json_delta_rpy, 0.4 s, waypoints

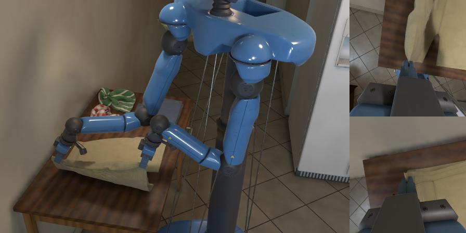R 591 -392 922, 32 -32 -89, -71 -71 0, 5. L 337 -57 1010, 22 -21 -95, -71 -71 0, 3. Base. Camera 963 1013 2041, -50 -68 -54, -82 58 3

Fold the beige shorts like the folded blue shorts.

{"right": {"position": {"x": -9.9, "y": -10.4, "z": 14.0}, "rotation": {"roll": -1.9, "pitch": -1.6, "yaw": 0.0}, "grip": 0.04}, "left": {"position": {"x": -23.4, "y": -22.1, "z": 24.5}, "rotation": {"roll": -2.7, "pitch": -2.5, "yaw": 0.1}, "grip": 0.04}, "base": {"forward": -0.2, "left": -0.1, "turn_left": 0.0}}
